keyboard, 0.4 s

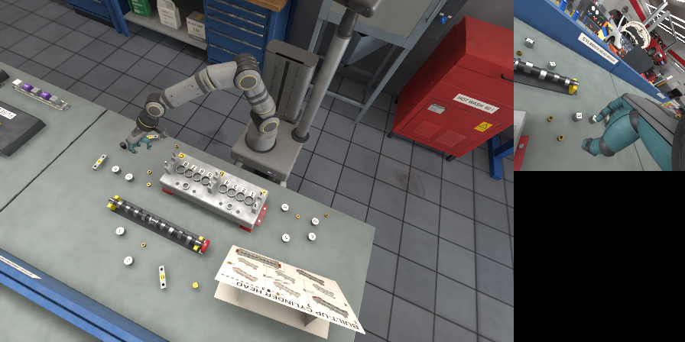R -359 816 517, 0 100 0, -90 0 -43, 22, tips 13 16 105, 13 63 105, 5 37 62. Base. Camera 990, 9 87 48, 99 -10 0

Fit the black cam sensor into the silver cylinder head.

> a66 f42 w49 e2
